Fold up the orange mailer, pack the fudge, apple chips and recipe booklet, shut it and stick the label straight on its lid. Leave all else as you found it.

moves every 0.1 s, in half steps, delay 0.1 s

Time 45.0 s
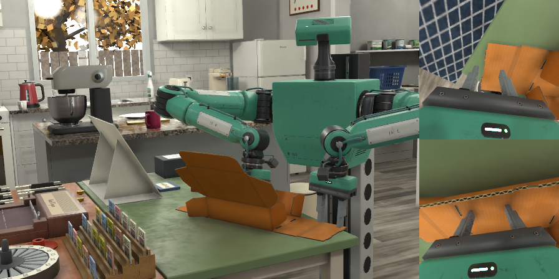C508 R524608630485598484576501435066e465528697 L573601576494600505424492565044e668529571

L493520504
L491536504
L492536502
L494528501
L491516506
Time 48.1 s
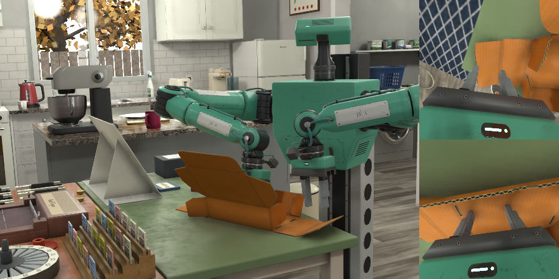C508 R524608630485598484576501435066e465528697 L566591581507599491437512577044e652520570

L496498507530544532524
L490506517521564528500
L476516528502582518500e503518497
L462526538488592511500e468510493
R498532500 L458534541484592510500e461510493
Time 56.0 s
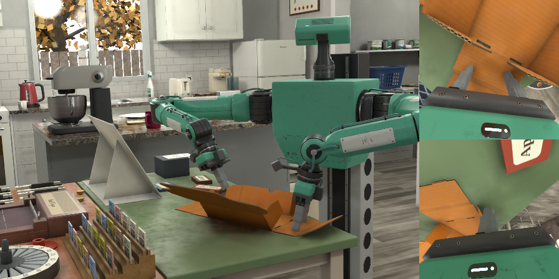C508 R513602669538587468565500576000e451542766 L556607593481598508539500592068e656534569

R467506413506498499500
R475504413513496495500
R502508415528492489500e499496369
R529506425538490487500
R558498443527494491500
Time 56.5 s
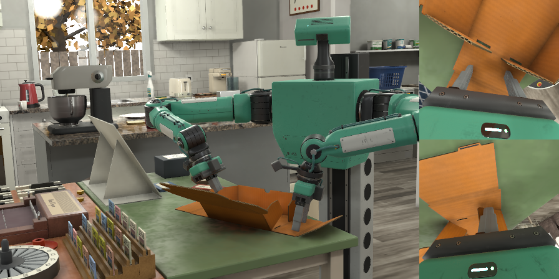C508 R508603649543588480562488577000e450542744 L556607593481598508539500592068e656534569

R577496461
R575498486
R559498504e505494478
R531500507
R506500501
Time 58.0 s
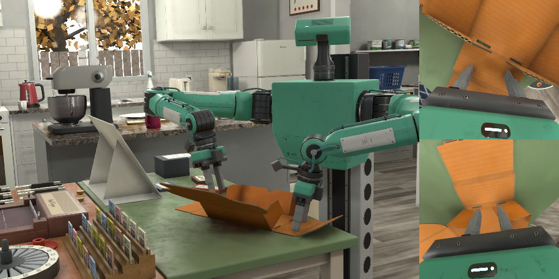C508 R501590641513598488565500576052e453525727 L556607593480598508539500592068e656534569

R504474491514500515530
hold
R500500500
hold
R501500498502500500514
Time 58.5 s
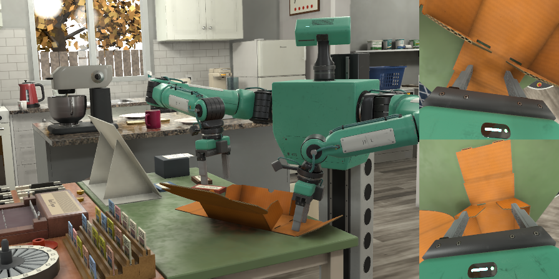C508 R502585639504600497565500576093e455521721 L556607593480598508539500592068e656534569

R505500486511500495500
R510500475521500493500e518494448
R509508477517500494500
R505518486510500498500
R501522498504500499500
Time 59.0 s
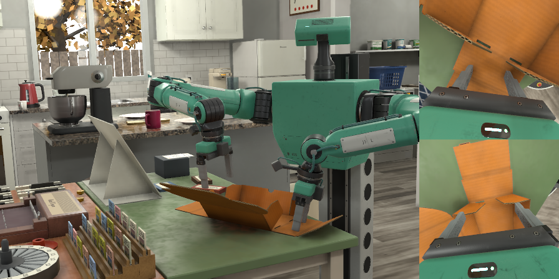C508 R503585635507599507565489575107e458521713 L556607593480598508539500592068e656534569

R502518501
R508516508498500500500
R512518516495500503500
R509522512492498508500
R503524505490500511500
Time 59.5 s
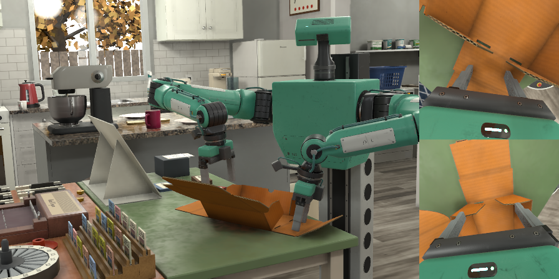C508 R505588636505600505566493575107e458522713 L556607593480598508539500592068e656534569

R500524502495500505500
R501524504500500500485
R505526503
R508526500505500497485 L503530503
R512530499 L501506504
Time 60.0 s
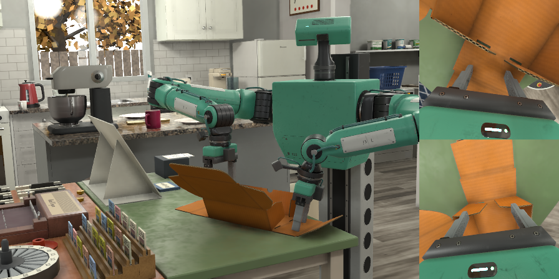C508 R505590637499600498566503575091e457521715 L556607593480598508539500592068e656534569

R510528498 L502480501501494498460
R506528501 L513458487505468497460e519480504
R505528503 L529450468512438497460e541476509
R503528503 L543460455517416496464e556486511
L547470447519404493500e559496513
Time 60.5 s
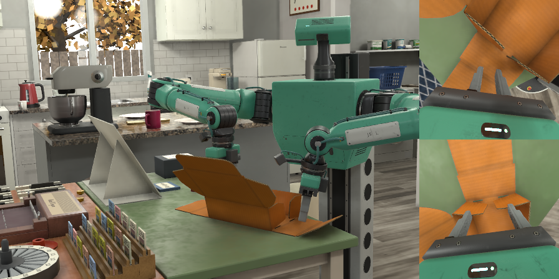C508 R507591635499600499566502576078e458521712 L559600590481598508516495599018e660531570

L548476443521402493500e559498515
L546486444522406497500e560502516
L541514447525424508500e569520520
L532544453528446522500e572538524
L515556470529472528500
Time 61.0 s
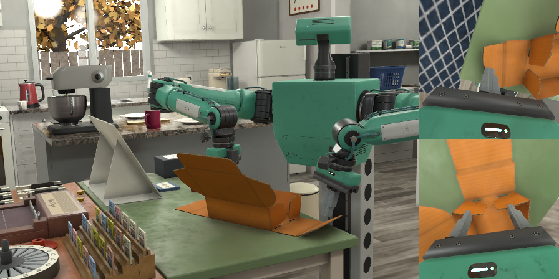C508 R508591635500600499565501576078e458522712 L572597575474596511438475574000e678532574

L500548490527492528500
L494528499516500517500
hold
hold
L498500500500502500500
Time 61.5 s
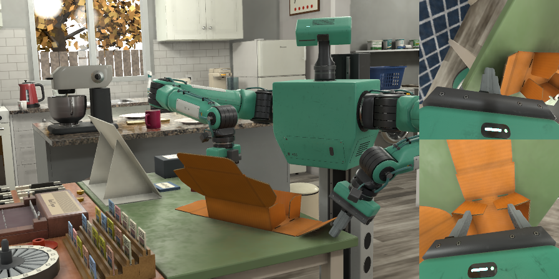C508 R508591635500600499565501576078e458522712 L573606571456586524436450559000e687540577

hold
L500500502500500500500
hold
L495498503500498500500
L479492513495492503500
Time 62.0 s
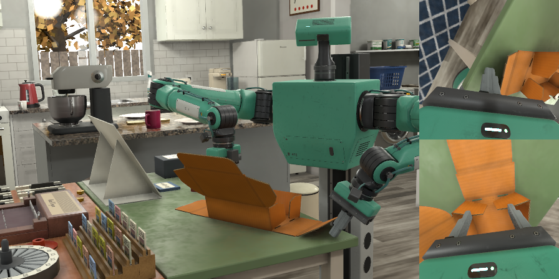C508 R508591635500600499565501576078e458522712 L574606571455586525437450559000e687540577

L465482525490484509520
L459462526487482515500
L460448522487482522540
L458446521489480531538
L453452526495480540500e516502508
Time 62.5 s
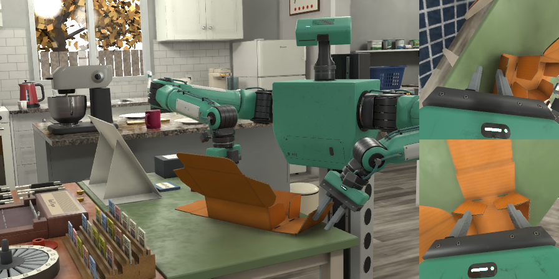C508 R508591635500600499565501576078e458522712 L566599575444582511435448555041e688538578

R498522507502500500500 L448460533499484537500e500502500
L445468538499486529500
R498524507 L442480541499488521500
R499526506502500500494 L442490543496488517500
L444498542493488512500
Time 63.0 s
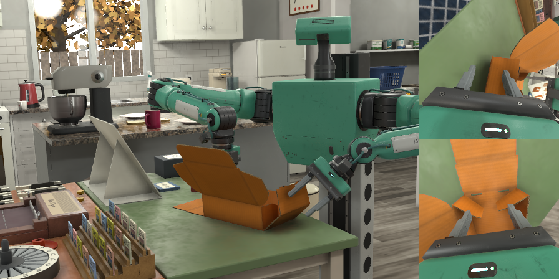C508 R508592635500600499566501576078e458522712 L552589584422562498445431547058e686540577

R499522506502500500494 L446500540488488503500
L454502532478492485500e415504471
R499520506501500498495e501510496 L467504524467498467500e396472472
Re500508498 L481506513458500453500e386448478
L493512504454500445494e375444485
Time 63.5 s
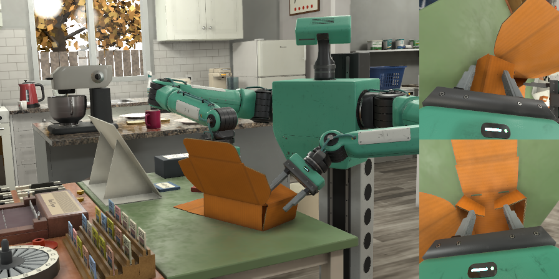C508 R508593635499600500566501576061e458522712 L539589594426565482438443554058e666542570

L500518498453498441500e371446492
L503526497456498445494e373456502
L505538497471500464500e417482504
R501520504502500500500 L511556493489500482494e466518502
L512570491e487528499
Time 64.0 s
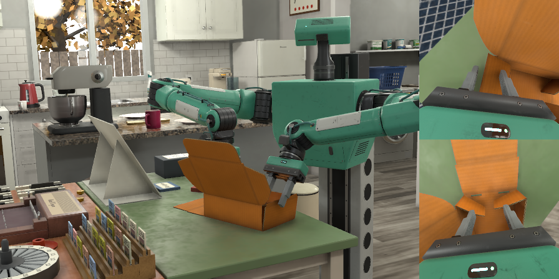C508 R507593636500600499565501576060e458522712 L538591595456577453424497565047e637530569

L516578488503498487494
R499502494500500500500 L499504494500500500500
L501502494501500496505
R498504499 L498504492
hold
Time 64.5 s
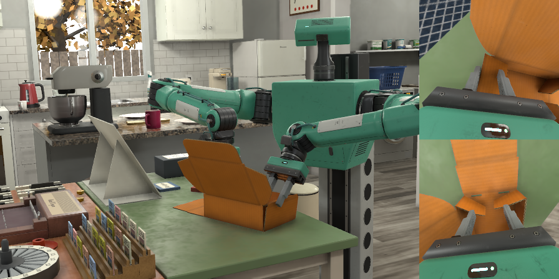C508 R507593634499600499565501576061e459522711 L537592594452574453425493566041e639532569

hold
hold
hold
R498506509502504500500
R493506514501508498500
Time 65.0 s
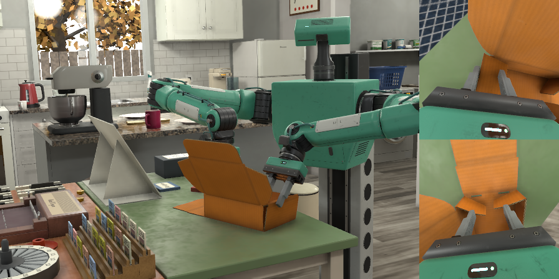C508 R507593634499600499565501576060e459522712 L537592595454575453425495566041e638531569

R490506517501508498500
R489508515502508500500 L501504498501500498500
R493512512 L495502495513506503500
R494518510 L486500493525510508500
R496522509 L487500497523508511500e538508497
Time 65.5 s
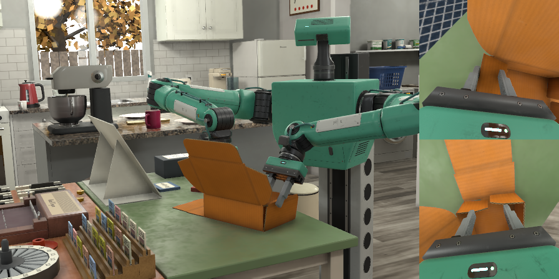C508 R505593637499600499570501572061e457522715 L536592595452576457426492567041e639532568

R496526509 L490500502515504511500
R498528509 L493502506508502506500
hold
hold
R498524507 L499500504
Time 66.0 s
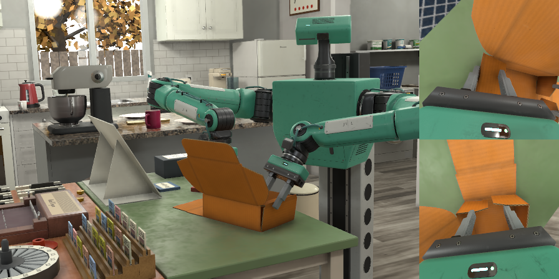C508 R505593638498600498570503572061e457522715 L535592594445578468430478568041e645533568

R495522505 L501498504
R495522503 L503498503
R495520503 L500500502
R497522503 L498500500500502500500
L494502501500504500500
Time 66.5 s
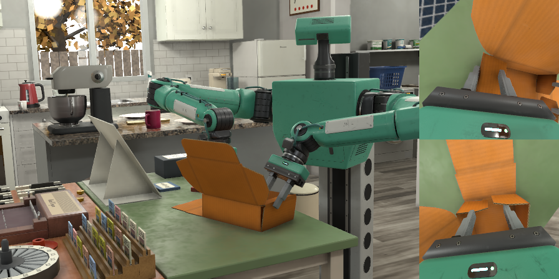C508 R504593638498600498569503572060e457522716 L535591595445577469430478568041e646534568

L493502504500504500500
L494502508
L494500508
hold
hold
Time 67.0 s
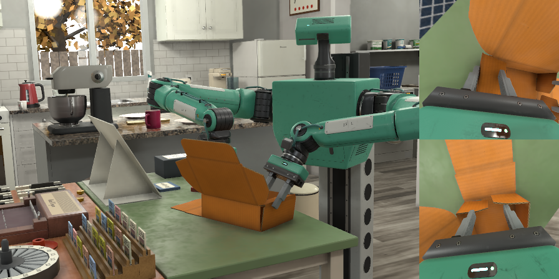C508 R504593637498600498570503571061e457522715 L534592595445577469431478569041e645534568

hold
R499512506 L500502502
R501500506505498495500 L504502499
R499486506 L506502499
R499474506503500495509
R493472512
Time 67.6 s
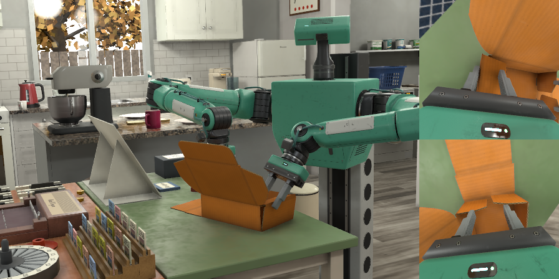C508 R504590638500600500570500572070e457521716 L534592595444577470432478570041e647534568

R486484518500500500500
R489494513e497496513
Re500496502
hold
hold
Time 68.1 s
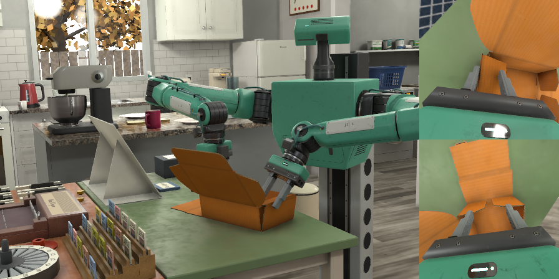C508 R501588640500600500570500572070e456520719 L535592595444577470432478570041e647534568

hold
hold
R501498504
R503496503
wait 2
R500500502
hold
R500504500
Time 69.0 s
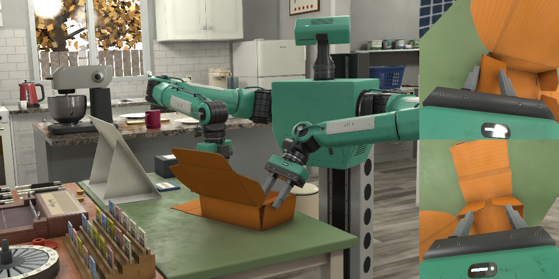C508 R502588640500600500570500572070e456520720 L535592595444577470432478570041e647534568

R500512498
R501520498
R502522500
R500520502
R500518502
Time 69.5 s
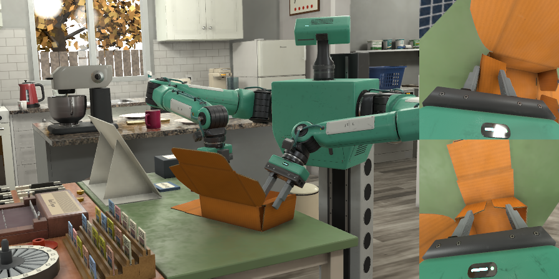C508 R502591640500600500570500572069e456522719 L535592595444577470432478570041e647534568

R504524499500500500494
R507532496
R505532497502500500497 L499500502502498500500
R504532501 L496498507503496503500
L492498508501494504500
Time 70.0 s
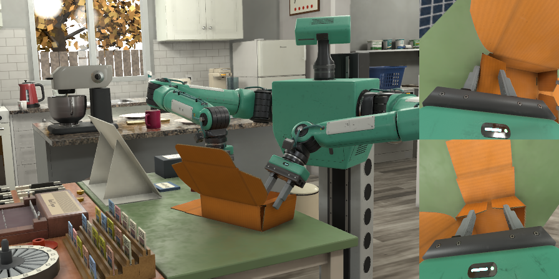C508 R502592639499600499569501572060e456522717 L535592595444577470431477569041e647534568

L492498508
L494498508
hold
hold
L498500500
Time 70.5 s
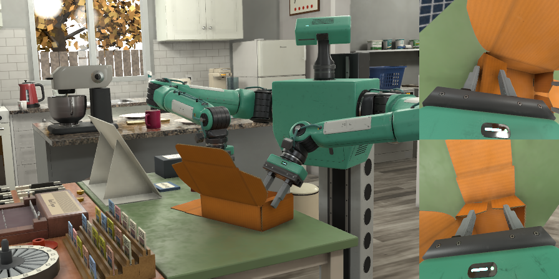C508 R503592639499600499569501572060e456522717 L534591597444577469430476567041e645535568

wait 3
L498500500
hold
hold
L496506499491500490500
L495514497483500479500e451480502
L493520498481500480500e444480505
Re499512496 L495522495484500483500
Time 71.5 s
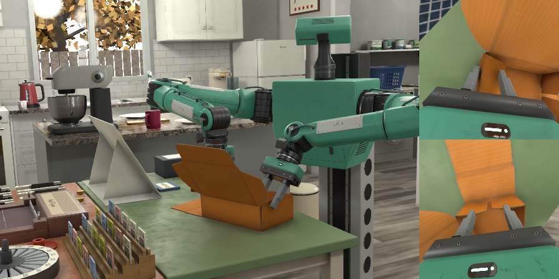C508 R503592638500600499569501572060e456522717 L533593596451579462428488569041e639533568

L496522493488500486500
L498520492492500492494
L499522494495500495500
L501520494498500499495
L503518495
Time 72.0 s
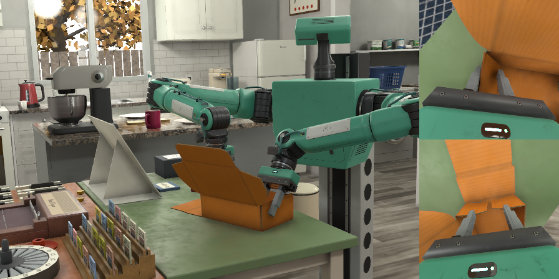C508 R503592638500600499570501572060e456522717 L532599595458579455428500569032e631532569

L505518495502500500496
L505516495
L505514495500500498494
L505510495
L505506495500500500494
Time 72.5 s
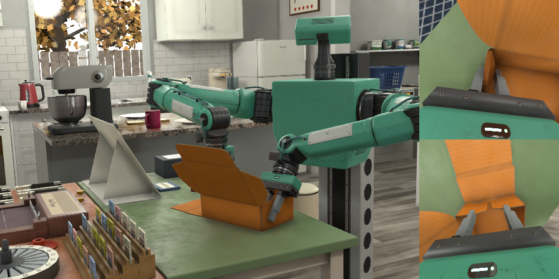C508 R503592638500600499569501572060e456522717 L533602594457579456428500570023e632534569

R499530506502500500500 L505504495
L503504497500500500494
hold
L500502500500500498496
hold
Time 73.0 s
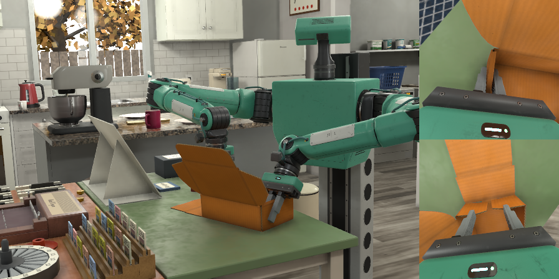C508 R503592638500600499569501572060e456522717 L534603593458579456428500569009e633535569

R499530504 L499502502500500500497
hold
hold
L496516501
L496530499
L496540499
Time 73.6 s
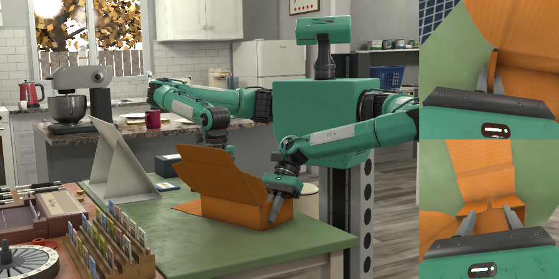C508 R503592638500600499569501572060e456522717 L534603593458579456428500569008e633535569

L495546497
L495548497
L495548497501500498505
hold
L495534495498500500507
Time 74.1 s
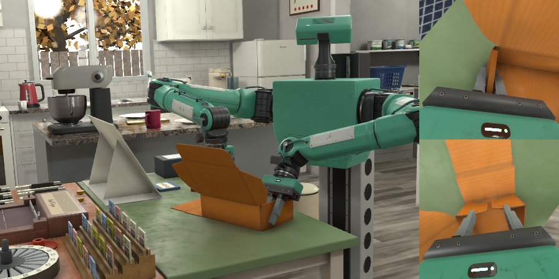C508 R503592638500600499569501572060e456522717 L534605593459580457428500569014e633536569

L492536492
L491540490
hold
L491534490491498506508
L493512489491498506500e494504501
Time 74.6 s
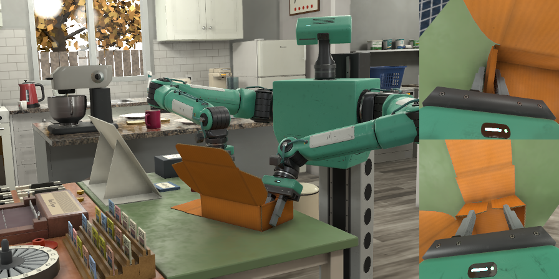C508 R503592638500600499569501572060e456522717 L534605594459582459428499570029e633536569

L496490493
L496486493
hold
hold
hold
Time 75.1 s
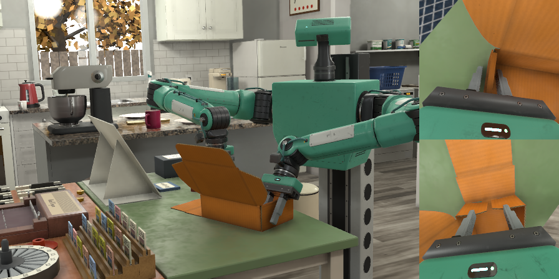C508 R503592638500600499569501572060e456523717 L534604592458580456428500569029e633535569

hold
hold
R499514504 L500498500498500500496
R501498504e501492498
R500482502 L500498502500502500496
R497466505500500500496
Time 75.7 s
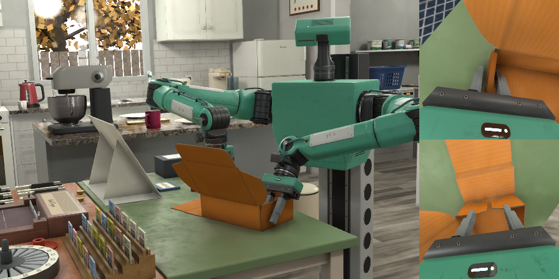C508 R503592639500600500569500572062e456522717 L534603592458579455428500569025e633535569

R482466521500508500500 L503498503500500500496
R462480538500522500496
R445498546500554500496e484500560 L499500502500500500496
R438512548502586500496e484502563 L500500502
R440522543501600498496e487508559 L515502501500496500497
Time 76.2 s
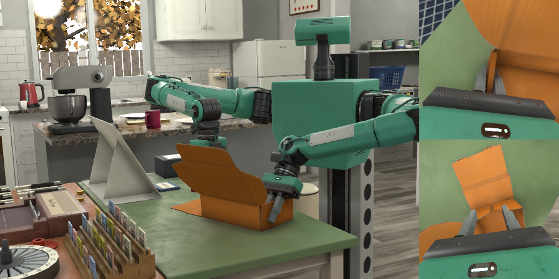C508 R495586645500600500583500556054e454519727 L534603593457579456428500570013e634534569

R446530540500602498496e489514556 L528502497500494500500
R457540533499602494496e489522550 L530500497500494500497
R465548527498600490496e491526541 L528500497498494500500
R470548522500590490500e493526532 L516504498
R478540518498574492500e496522526 L506508499500498500500
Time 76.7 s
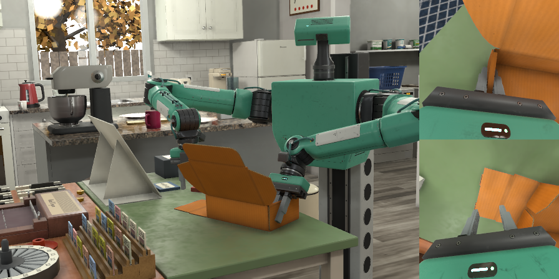C508 R482596655504600497593495465044e451523742 L540603592459579454425500566009e638535568

R488524511499542496500
R497506503500514500500
hold
hold
hold
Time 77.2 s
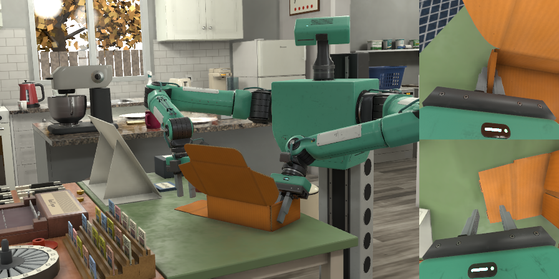C508 R478601657506600495575492434044e450526747 L540603592460579454424500566009e638535568

R502500501
R505510497
R512528491
R514536488
R509534494
R507524494
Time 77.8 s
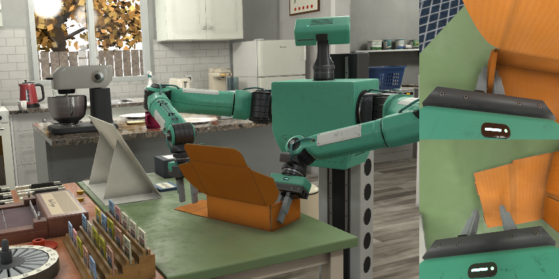C508 R480606655506600495575492435044e450528744 L540603592460579454424500566009e638535568

R512510491
R518510488
R519508485
R519504487
R516494490498500499500
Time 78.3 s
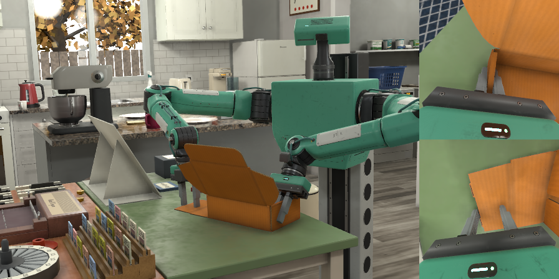C508 R481608654504600496575494434045e450529740 L540603592460579454424500566009e638535568

R514484490503500505500
R514474490512500514500
R518472488517500521500e517462432
R519472487520500524500e524456420
R523474484523498525500
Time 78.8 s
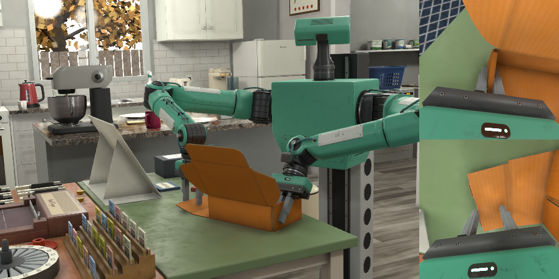C508 R483604653493600507575510434045e453523731 L541603591460579453424500565009e639535568

R526478481523498525500
R528480481520500524500
R530486480520500522500
R530492480514498515500
R532494478505498505500
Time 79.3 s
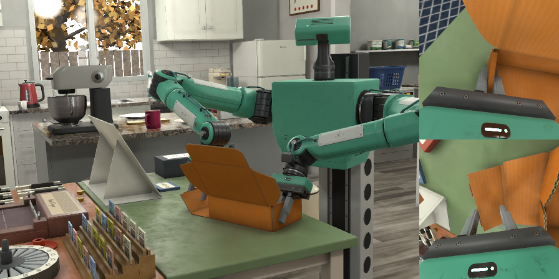C508 R487597649465589530567546441045e464514705 L541603591460579454424500565009e639535568

R515490492494500491500
R485484516480500476500
R454484540467500465500e439510640
R433490555455500459500e437528682
R434502551451498458460
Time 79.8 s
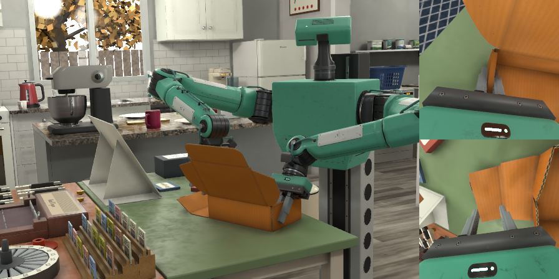C508 R485593650476595520572531437044e458514718 L541603591460579454424500566009e638535568

R447512536450498463460
R467522518453498466462
R483534504456498470500
R493544498462500470500
R499546496471500472500e504544550
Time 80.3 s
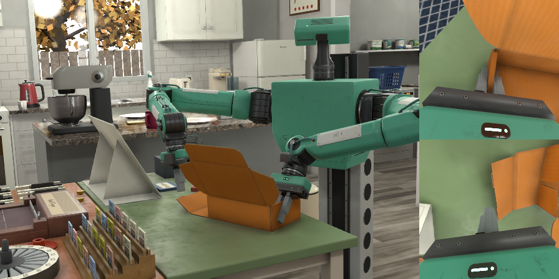C508 R474598658511596475574475438000e451530761 L540603592460579454424500566009e638535568

R501538494478498477500e503530528
R501526496488498482500
R501514498495498489500
R502506500499500494500
hold
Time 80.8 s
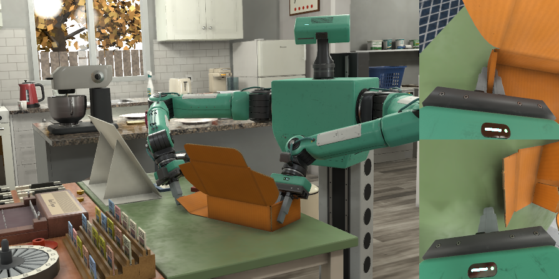C508 R474607657530586460568451445000e451538769 L540603592460579454424500566009e638534568

hold
hold
hold
R504498499
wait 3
R515488486490496511500
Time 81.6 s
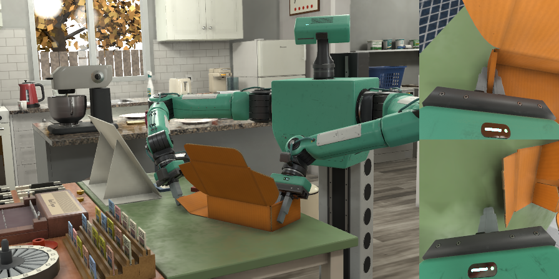C508 R474607657531586459567450445000e451538769 L540603592460579454424500566009e638534568

R528476471480492521520
R531460466477494524500
R527446467473496523540
R526446465462494522538
R528454464456490521500
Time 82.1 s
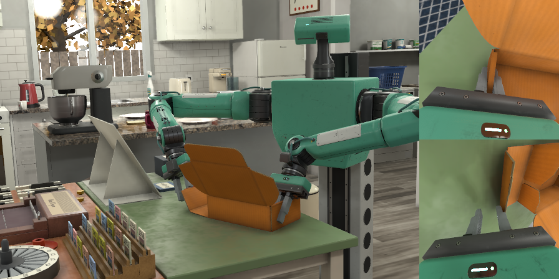C508 R479599650519582446577454456041e451536769 L540603592460579454424500566009e638534568

R536462460462490520500
R545468456469492518500e494508475
R550480451475494516500e492514457 Le498506499
R550490453480496519500e493524446
R548496453485498522500e493536438
